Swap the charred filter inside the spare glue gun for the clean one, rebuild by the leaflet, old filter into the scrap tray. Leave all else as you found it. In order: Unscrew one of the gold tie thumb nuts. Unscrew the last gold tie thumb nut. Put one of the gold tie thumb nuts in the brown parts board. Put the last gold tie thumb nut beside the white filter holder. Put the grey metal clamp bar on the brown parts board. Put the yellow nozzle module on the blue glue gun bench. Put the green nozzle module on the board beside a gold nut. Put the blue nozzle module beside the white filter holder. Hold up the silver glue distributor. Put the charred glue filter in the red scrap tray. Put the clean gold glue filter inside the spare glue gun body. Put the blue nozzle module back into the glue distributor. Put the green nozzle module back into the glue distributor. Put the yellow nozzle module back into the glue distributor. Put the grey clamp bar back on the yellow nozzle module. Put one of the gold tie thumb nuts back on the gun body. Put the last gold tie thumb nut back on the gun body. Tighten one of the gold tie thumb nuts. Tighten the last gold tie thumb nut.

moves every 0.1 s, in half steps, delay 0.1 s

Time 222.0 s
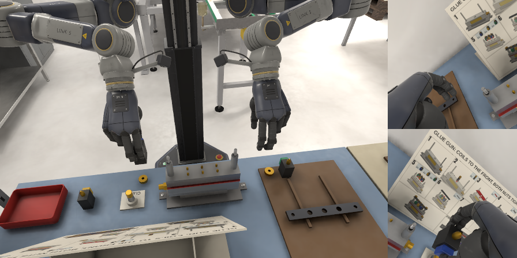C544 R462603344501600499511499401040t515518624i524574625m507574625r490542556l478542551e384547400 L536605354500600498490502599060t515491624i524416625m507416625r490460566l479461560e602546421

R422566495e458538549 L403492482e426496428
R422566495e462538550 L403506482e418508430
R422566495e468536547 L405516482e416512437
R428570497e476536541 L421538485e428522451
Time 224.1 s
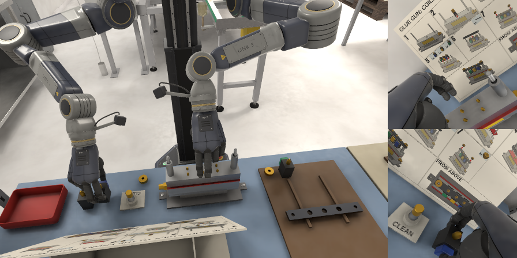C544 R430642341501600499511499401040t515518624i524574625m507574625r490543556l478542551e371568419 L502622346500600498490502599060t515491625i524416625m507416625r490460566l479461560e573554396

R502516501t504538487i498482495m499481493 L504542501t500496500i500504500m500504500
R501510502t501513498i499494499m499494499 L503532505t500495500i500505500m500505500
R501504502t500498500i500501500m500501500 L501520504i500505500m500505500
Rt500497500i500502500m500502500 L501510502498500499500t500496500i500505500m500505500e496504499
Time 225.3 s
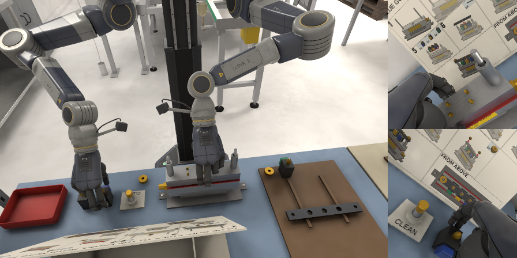C544 R431646341501600500512500401060t515509624i524584625m506584625r490541562l478540555e371571419 L502633346500600498490502599041t515481624i524425625m506425625r490460566l479461559e572560396

Rt500501500r500500502l501500502 Lt505453479i497528492m499526490r500500497l501500497
R503498503r500500502 Lt505453479r500500497
Rr500500502l500500502 L501496502l500500498
Rr500500502 Lr500500497l500500498
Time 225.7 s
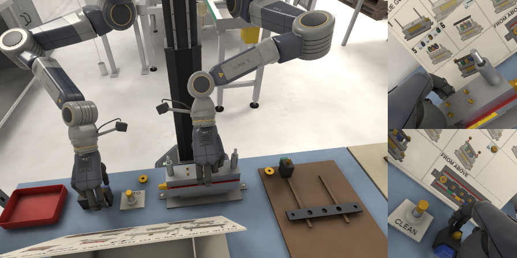C544 R431646341501600500512500401060t515509624i524584625m506584625r490541564l479539557e371571419 L502633346500600498490502599039t515480624i524426625m506426625r491460562l479461556e572560396

Rl500500502
Lr499500497l500499498
hold
L501486502
L501468502r500499499l500499499
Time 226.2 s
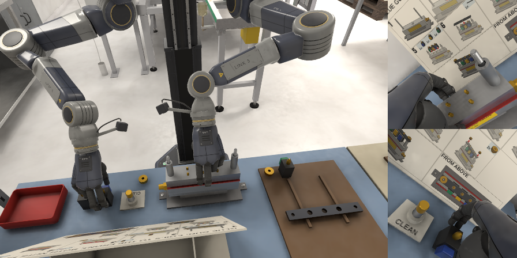C544 R431646341501600500512500401060t515509624i524584625m506584625r490541566l478539560e371571419 L502633346500600498490502599039t515480624i524426626m506426625r490460558l479460553e572560396

L501444502
L501424504e506462502
R503484503 L501412504t505452478r500499499l500499499e503450503
R503460503 L501412502e505454505
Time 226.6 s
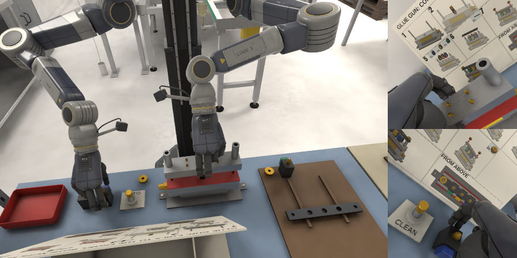C544 R431645340501600500512500401060t515509624i524584625m506584625r490541566l478539560e372570419 L502620346500600498489502599039t515480624i524426626m506426625r490460557l478459552e573556396

R509436505e497458489 L501424502e503468505
R522416504 L501436502i497528491r500499499e503470505
R542414505t500508500i500492500m500492500 L516456502e509480507
R564426509t500512500i500488500m500488500 L541480501e529494516
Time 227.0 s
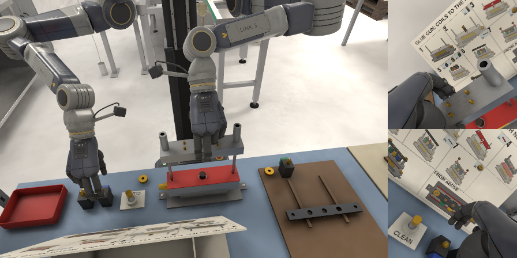C544 R434631341501600500512499401059t515510624i524584625m506584625r490541566l478539560e371562417 L502606346500600498490502599039t514480624i524426626m506426625r490458556l478458551e574547397

R576432509t500511500i500488500m500488500 L565490499r499498499e552494531
R579436507499500502500t500502500i500499500m500499500 L583492498e560498539
R581436508t501511498i499494499m500494498r500500499l501500499 L592490498e564500547
R578438509t500501500i500496500m500496500r500499500l501500500 L591490500e562496552
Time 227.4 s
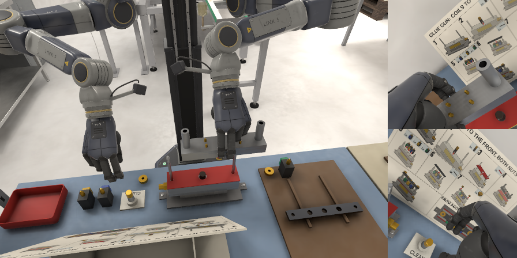C544 R450616342501600499512499401039t515520625i524573625m506574625r490541566l478539560e376554408 L517604345501600498490502599039t514480624i524426626m506426625r490457556l478458551e585546404

R578440511t500503500 L589490502e559498556
R580442510t501510498i500495499m500496499l500500499 L589490500e550500553
R587456509498502499500t503530490i499486496m499487495r500500497l500500498 L589490500e545500554
R593474509t500505499i500497499m500497499r500501500l500501500 L590490498500498500500e543502555
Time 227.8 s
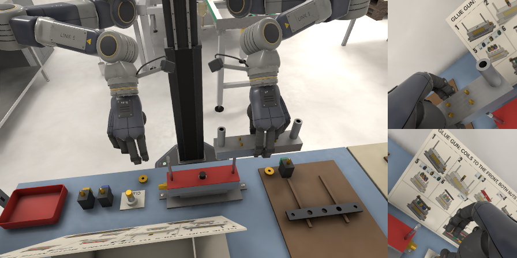C544 R468603344501600499512499401023t516529623i523566625m506567624r490540566l479539559e387547397 L537603345500600498490502599039t514480624i524426626m506426625r489457556l478458551e598545416

R597488510499500502500t499490503i501505502m500504502l500500501 L590494498e537504554
R597498510r500500502 L587502499e532510550
R595514509i500505501 L581518499e526520542
R589530510498500499500 L573538499e523528537
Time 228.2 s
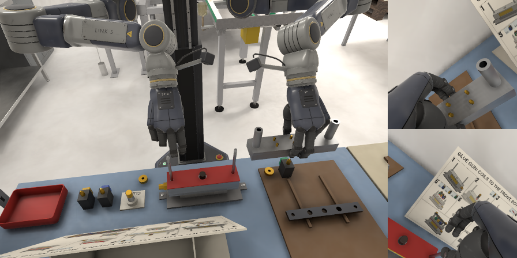C544 R490602345500600499511499401026t515527624i524568626m506568625r490540566l479539559e406545385 L557604344500600498489502599039t514480624i524426626m506426625r489457556l478458551e607547429

R566550508t500499500 L560554500e514534525
R534576505 L549564501e513540522
R509580505 L541570501e508540515
R497560503e505526495 L539570500e505542512
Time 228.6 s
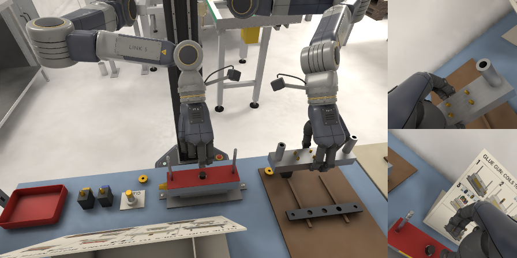C544 R503616346499600499511499401028t515525625i523568625m506569625r490540566l479539559e421551379 L571618344500600498489502599039t514480624i524426626m506426625r489457556l478458551e611554436

R497536503e504522499 L531564502e500544506
R499514504 L518552503e498534501
L505532504e497522497
L499508504e497508495
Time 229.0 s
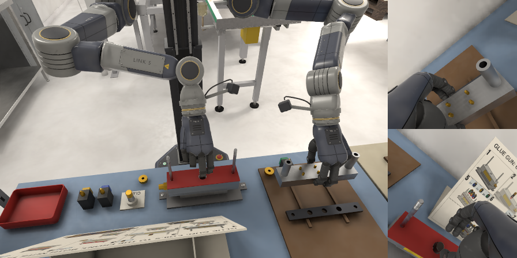C544 R503623346500600498511498401028t515525625i523568625m506569625r490540566l479539559e422556379 L577633343500600498489502599039t514480624i524426626m506426625r489457556l478458551e611563438

L495496503e498498493
hold
hold
hold
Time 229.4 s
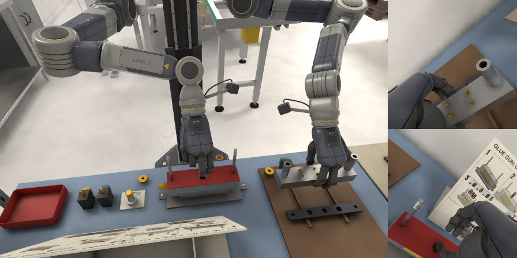C544 R503623346500600498511498401028t515525625i523568625m506569625r490540566l479539559e422556379 L577634343500600498489502599039t514480624i524426626m506426625r489457556l478458551e611564438

hold
R495498503 L495492503
R493498502
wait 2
L497494503
R497502503
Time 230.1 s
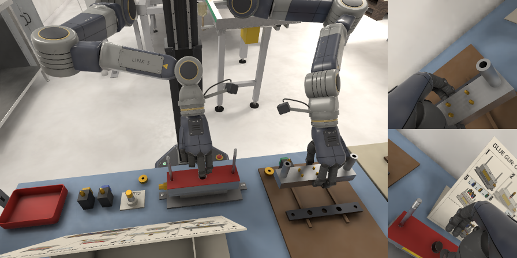C544 R502623346500600498511498401028t515525625i523568625m506569625r490540566l479539559e421556379 L576633343500600498489502599039t514480624i524426626m506426625r489457556l478458551e611564438

R497516503
R495530503
R495536503
R495534503t500505500i500497500m500496500
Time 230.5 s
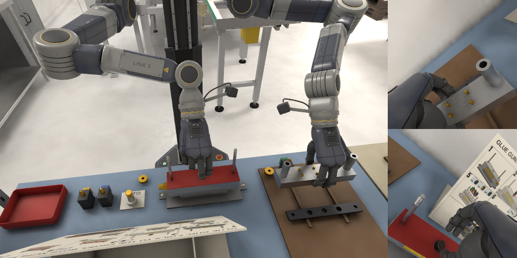C544 R502626346500600498511498401028t515525625i523568625m506569625r490540566l479539559e421558379 L576633344500600498489502599039t514480624i524426626m506426625r489457556l478458551e611564438

R497526503t500506500i500496500m500495500
R497518503i500496500m500495500e504504499
R497510503t500505500i500496500m500495500e504500499
Rt500505500i500496500m500495500
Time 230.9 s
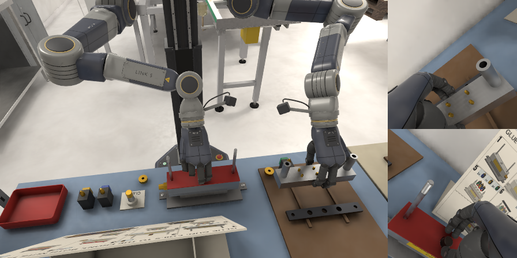C544 R502633346500600498511498401019t515530625i523565625m506564625r490540566l479539559e422562379 L576633343500600498489502599039t514480624i524426626m506426625r489457556l478458551e611564438

R498500501t500505500i500496500m500495500
R498502501i500496500m500495500
Rt500500499i500496500m500500499
Ri500495500m500501499
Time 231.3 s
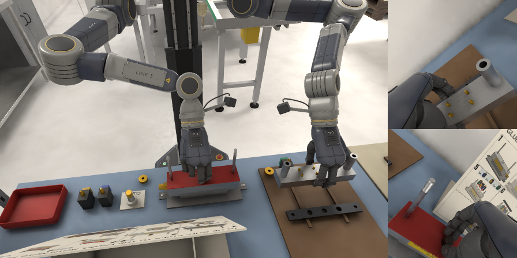C544 R502633346500600498511498401013t515533625i524561625m506560626r490540566l479539559e422562379 L576633344500600498489502599039t514480624i524426626m506426625r489457556l478458551e611564438

Rt501508497i500498499m500496498
Rt502519495i499495498m500491497r500500497l500501498
R497500503t503528490i498491496m499487495l501500497
Rt503528489i498489495r500500497l501501497
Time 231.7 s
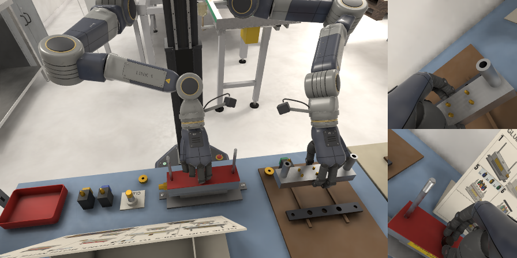C544 R502633346500600498511498401011t515533624i524559625m506559625r490540566l478539559e422562379 L576633344500600498489502599039t514480624i524426626m506426625r489457556l478458551e611564438

Rm499487494r500500497l501501498
R498496501t503526490r500500497l501500498
R498476501t503525490m500487494r500500497l500500498
R498448501i497489496r500500497l500500498
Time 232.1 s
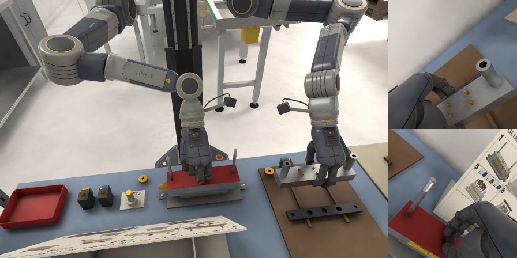C544 R502633346500600498511498401008t515535624i524559625m506559625r490540562l479540556e422562379 L576633344500600498489502599039t514480624i524426626m506426625r489457556l478458551e611564438

R497418503e492458500
R497400503t502525490r500501497l500501498e493442502
R497392503e493442504
R495392503e492450506
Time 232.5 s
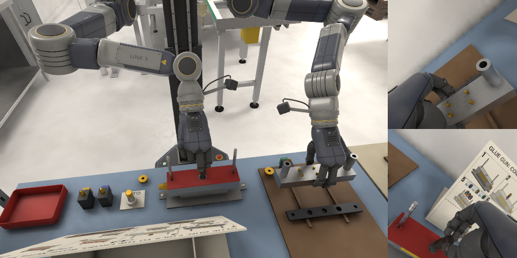C544 R502617346500600498511498401008t516536624i524559625m506559625r490540559l479540553e420553379 L576633343500600498489502599039t514480624i524426626m506426625r489457556l478458551e611564438

R479400501t501524490i498487495m500486493r500501499l500501498e480452511
R459418499e462462517
R429450495e435478526
R400482493r499501499e411498536
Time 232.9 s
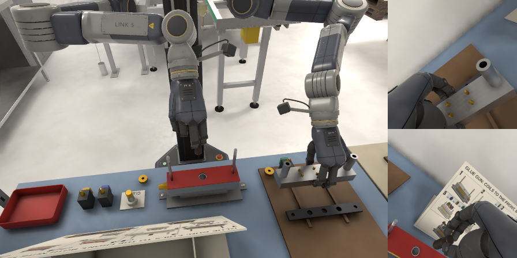C544 R498596346500600498511498401008t516536624i525559625m507559625r490541557l478542551e415542382 L576633344500600498489502599039t514480624i524426626m506426625r489457556l478458551e611564438

R390498493e405508544 Lt507452478
R390504493e409510552
R392512493e416516556
R396520494e422524559
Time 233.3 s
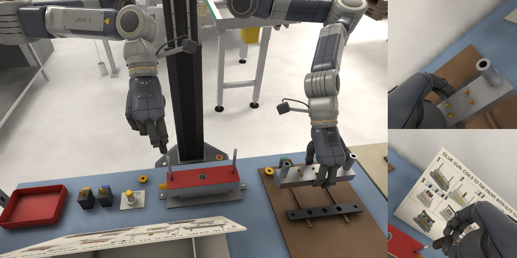C544 R475594344500600498511498401008t516536624i525559625m507559625r490542556l478542551e395542392 L576633343500600498489502599039t515480624i524426626m506426625r489457556l478458551e611564438

R396526492e429524563
R396532492e436526566
R398534493e442528567
R398534495e450528567
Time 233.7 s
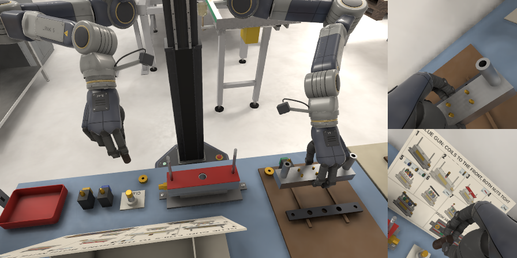C544 R452600341500600498511498401008t516536624i525559625m507559625r490542556l478542551e378548406 L576633344500600498489502599039t515480624i524426626m506426625r489457556l478458551e611564438

R398534495500502500500e457528567
R400534493e467524561
R400536493e472526559
R398534493e476526556
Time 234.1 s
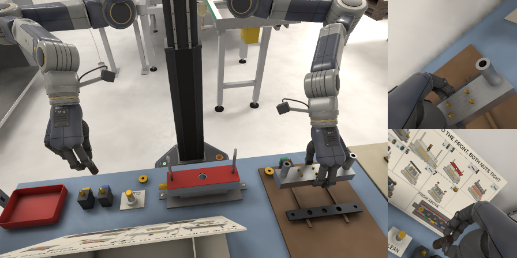C544 R430608340500600498511498401008t516536624i525559625m507559625r490542556l478542551e369553421 L576633344500600498489502599039t515480625i524426626m506426625r489457556l478458551e611564438

R398534493e482524549
R400534493e486526544
R400534493e493528533
R400534493m498485492r500501500e494524529
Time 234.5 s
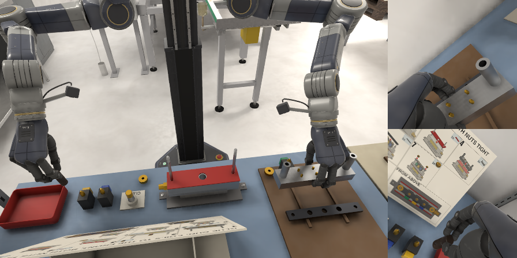C544 R407616337500600498511498401008t516536624i525559625m507559625r490542556l478542551e365559433 L576633344500600498489502599039t515480625i524426626m506426625r489457556l478458551e611564438

R400534493e498528522
R406538495e501534513
R437540497e503528505
R469542500e504528499
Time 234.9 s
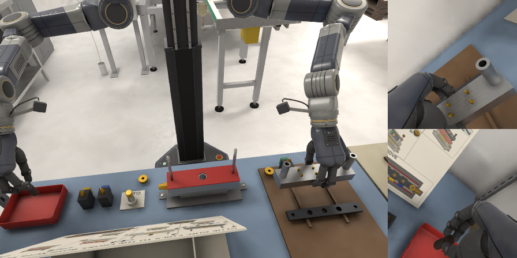C544 R385624335500600498510498401007t516536624i525558625m505558625r490543556l478542551e364566438 L576633343500600498489502599039t515480625i524426626m506426625r489457556l478458551e611564438

R489522501e503514497 Lt505452479
R499506504
hold
Rt500523491
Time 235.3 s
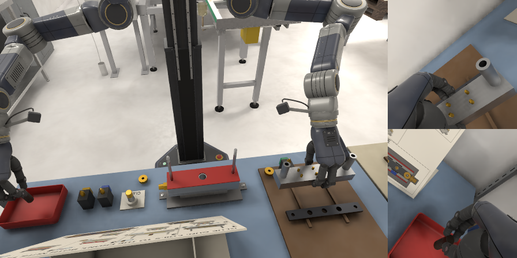C544 R381630335500600498511498401007t516536624i525558625m505558625r490543556l478542551e364569438 L576633343500600498489502599039t515480625i524426626m506426625r489457556l478458551e611564438

hold
hold
hold
R501496502
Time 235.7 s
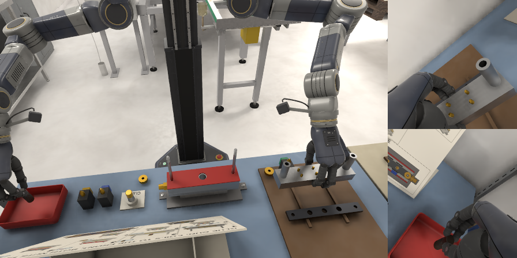C544 R381630335500600498511498401007t516536624i525558625m505558625r490543556l478542551e364569438 L576633343500600498489502599039t515480625i524426626m506426625r489457556l478458551e611564438

hold
R501498502
hold
hold
R497516503
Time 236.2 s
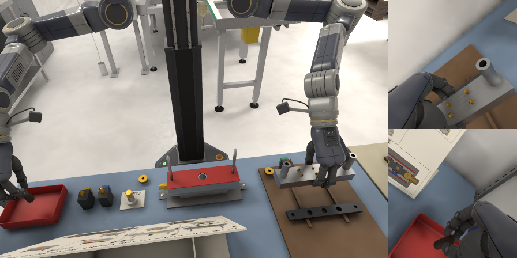C544 R382630335500600498511498401007t516536624i525558625m505558625r490543556l478542551e364569438 L576633343500600498489502599039t515480625i524426626m506426625r489457556l478458551e611564438

R493536504t500523491m501485492
R493542504
R493536502498498499500
R497530503
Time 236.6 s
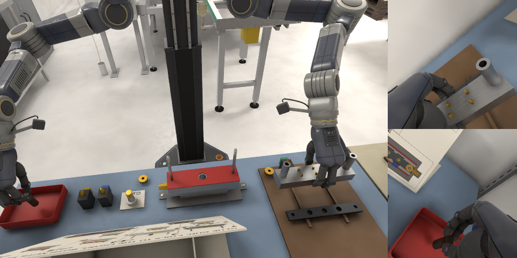C544 R380638335500600498511498401008t515535624i525558625m507559625r490543556l478542551e365573438 L576633343500600498489502599039t515480625i524426626m506426625r489457556l478458551e611564438

R499524504500500500500t499518493i497492497m499489494e504510493
R499514504t500506498i499497499m499496498e502502492
Rt500499500i500501500m500501500e502502494
R499502502t500498500i500502500m500502500
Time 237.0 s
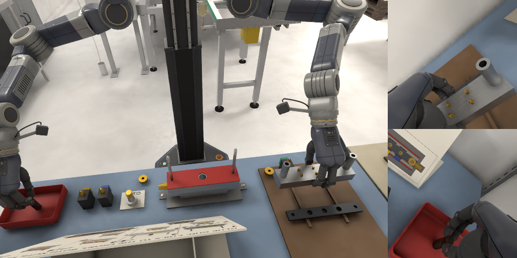C544 R380642335500600498511498401009t515534624i525558625m507559625r490543556l478542551e366576438 L576633344500600498489502599039t515480625i524426626m506426625r489457556l478458551e611564438

Rt500497500i500504500m501503500
Rt500496500i500504500m500504500 Lt504452478i497528490m500525490
Rt500491500i500510500m500509500r500498503l500498504
Rt500493500i499507501m499507500r500498506l500499503
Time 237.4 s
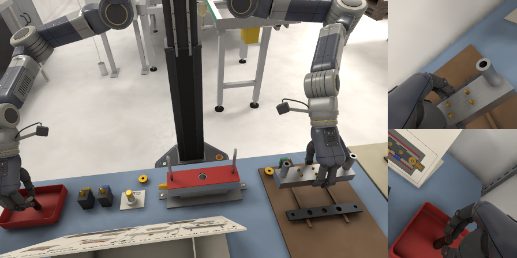C544 R380643335500600498511498401018t515530625i525563625m507563625r490543556l478542551e366576438 L576633343500600498489502599039t514480624i524426625m507426625r489457556l478458551e611564438

Rt500496500m499504500r500500505l501498506
R501492504r500500503
R501470502r500500502l500500503
R506444502r500500502l500500502e492468498 Lt509452478i496526491
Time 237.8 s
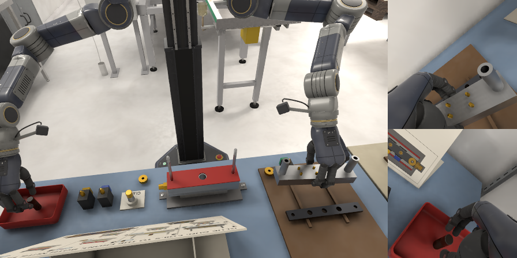C544 R380641335500600498511498401029t515525625i524569626m506569625r490541562l479539557e366576438 L576633343500600498489502599039t511480624i524427625m508426625r489457556l478458551e611564438

R530434504r500500502l500500502e491456495
R561438506r500500502l501499502e494460490
R587462507e499472481
R602484505r500499501e504484470
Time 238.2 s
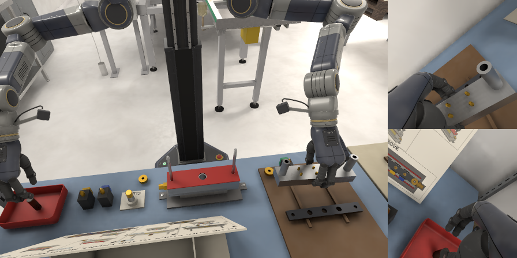C544 R389628336500600498511498401029t515525625i524569626m506569625r490541564l479539559e364568438 L576633344500600498489502599039t513481624i523427625m508426625r489457556l478458551e611564438

R606496506r500499501e509494461
R606496506e512500456 Lt509451478
R606496508e515506452
R606496508e522508444
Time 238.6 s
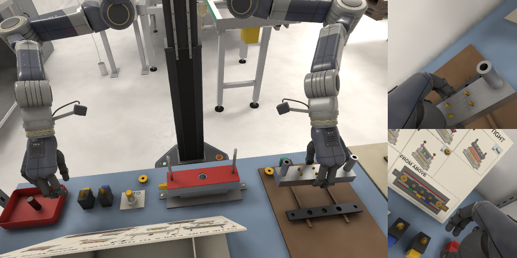C544 R413627336500600498511498401029t515525625i524569626m506569625r490540566l479539559e366566431 L576633343500600498489502599039t514481624i523427625m508426625r489457556l478458551e611564438

R606498506e528512437
R606498506e533512434
R604498506e539514432
R598500506e545518434
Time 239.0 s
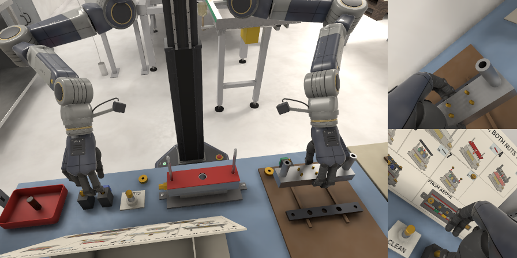C544 R437627338500600498511498401029t515525625i524569626m506569625r490540566l479539559e372568418 L576633343500600498489502599039t515481625i523427625m508427625r489457556l478458551e611564438

R569516506e535520454
R536530506e521520477
R512522503
hold
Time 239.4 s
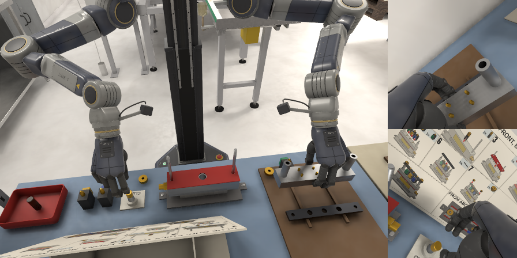C544 R450631338500600498511498401029t515525625i524569626m506569625r490540566l479539559e379572408 L576634343500600498489502599039t515481625i523427625m508427625r489457556l478458551e611564438

R497500503
hold
hold
hold
R499514504
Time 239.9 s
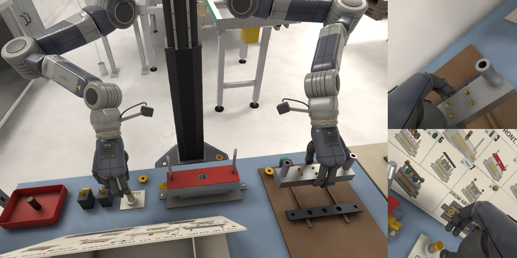C544 R450632338500600498511498401029t515525625i524569626m506569625r490540566l479539559e379573407 L576633344500600498489502599039t515481625i523427625m508427625r489457556l478458551e611564438

R499530504
R498536501
R498532501t500505500i500495500m500496500
R499526504t500506500i500494500m500495500
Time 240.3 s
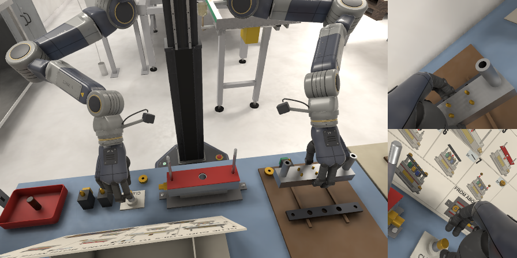C544 R450638338500600498511498401029t515525625i524569626m506569625r490540566l479539559e380576408 L576633344500600498489502599039t515481625i523427625m508427625r489457556l478458551e611564438

R499518504t500506500i499494500m500495500
R499510504t500505500i499494500m500495500
Rt500505500i500494500m500495500
R498500501t500505500i500494500m500495500
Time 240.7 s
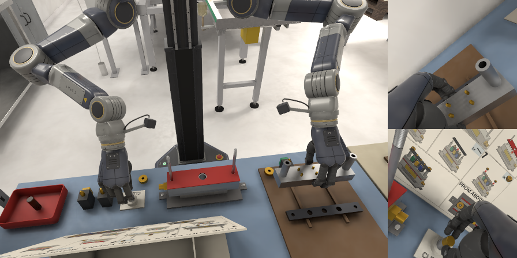C544 R450642338500600498511498401015t515532625i523561626m506562625r490540566l479539559e381579409 L576633344500600498489502599039t515481625i523427625m508427625r489457556l478458551e611564438

Rt500501500i500493500m500495500
Rt500507498i499496499m500498499
Rt501517494i498493497m500494497r500500498l500501498
Rt503527490i498490495m499491495r500500497l501500497
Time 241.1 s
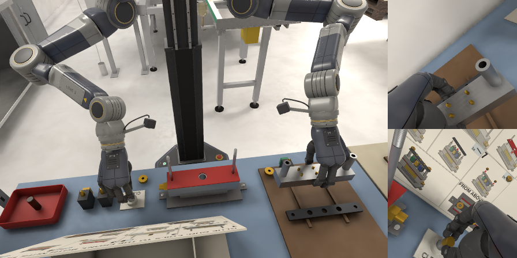C544 R450642338500600498511498401011t515532625i524557626m506560626r490540566l479539559e381580409 L576633344500600498489502599039t515481625i523427625m508427625r489457556l478458551e611564438

Rt503527489i498488494m499489494
R499494504i498487495m499487494r500500497l501500497
R499476504r500500497e498480493
R499454502l500500498
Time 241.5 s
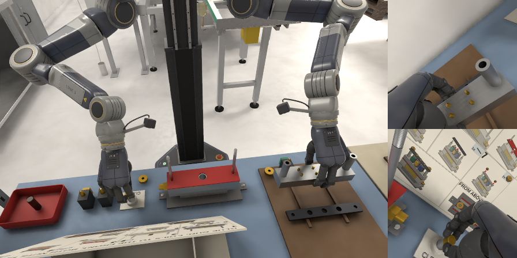C544 R450641338500600498511498401007t515536624i525556625m505560625r490540562l479539556e380579409 L576633343500600498489502599039t515481625i523427625m508427625r489457556l478458551e611564438

R505430504m500486493r500500497l500500498
R514412504e501454482
R528408505r500501497l500501498e510450472
R539410509e520456466
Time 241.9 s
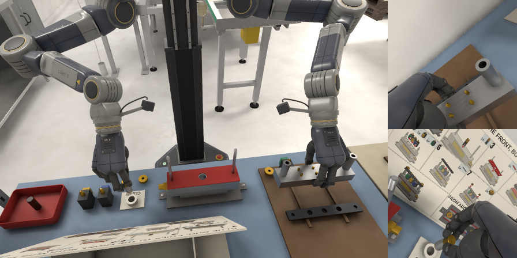C544 R452625338500600498511498401007t515536624i525555625m506560625r490540559l479539553e380571406 L576633344500600498489502599039t515481625i523427625m508427625r489457556l478458551e611564438

R545412510e527452462
R547412509i496489495r500501499l500501499e531454461 Li498526492m497524490
R547414509e535454462
R551418512e539454463 Le499498496
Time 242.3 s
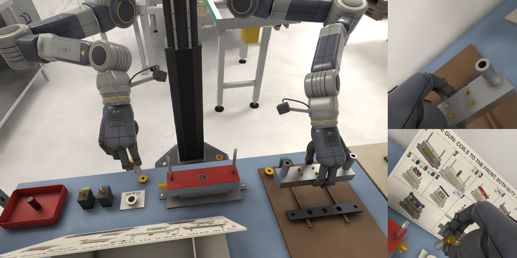C544 R463606340500600498511498401007t515536624i524556625m506560625r490541557l478541552e385561399 L576633343500600498489502599039t515481625i524427625m506427625r489457556l478458551e611564438

R563432513t504524490r499501499l500501499e551462458
R579450515e565466453
R589476516e575480452
R593496515e583494454
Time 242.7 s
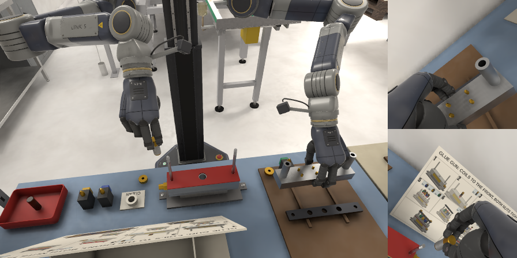C544 R478593343500600498511498401007t515536624i524556625m506560625r490542556l478542551e396551390 L576633344500600498489502599039t516481625i524427625m506427625r489457556l478458551e611563438

R595504516e588492460
R590512519e586496467
R565538514
R535568510
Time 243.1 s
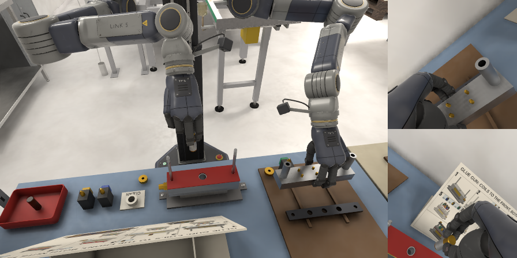C544 R499595346500600498511498401007t515536624i524556625m506560625r490542556l478542551e415550381 L576634343500600498489502599039t516481625i524427625m506427625r489457556l478458551e611564438

R513588506e512546493 Lt505451478
R499590502e504544499
R495572503e498538501
R497550503e499530502
